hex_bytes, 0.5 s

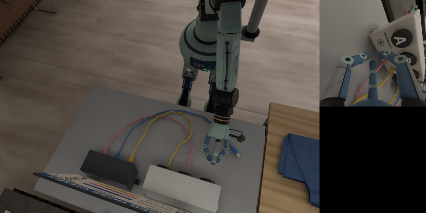R 149 913 303, -19 65 -74, -92 -38 -10, 18, tips 0 -15 147, 18 11 146, -13 8 147. Base. Camera 1864, -6 85 52, 100 7 0

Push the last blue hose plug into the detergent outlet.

78C67B591A56A3557EDF1800800800800800800800800800800800800
